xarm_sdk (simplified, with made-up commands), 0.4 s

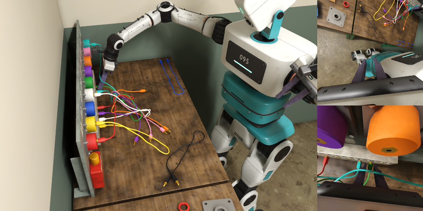R 577 -523 70, 38 -12 -92, -30 -95 0, 28. L 164 221 339, 3 -41 -91, 4 -91 41, 28. Base. Camera 896 660 953, -37 -66 -65, -87 49 0
right.set_servo_cartesian([576.7, -523.1, 69.6, 179.9, -23.6, -17.7])
right.set_gripper_position(187)
left.set_servo_cartesian([164.2, 221.2, 339.4, 155.9, -0.9, 2.7])
left.set_gripper_position(188)
base.move(0.0, 0.0, 0.0)

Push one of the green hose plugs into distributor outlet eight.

right.set_servo_cartesian([551.4, -516.8, 91.4, 180.0, -23.2, -16.7])
left.set_servo_cartesian([164.3, 221.2, 339.3, 155.9, -0.9, 2.8])
left.set_gripper_position(191)
base.move(0.1, 0.0, 0.0)
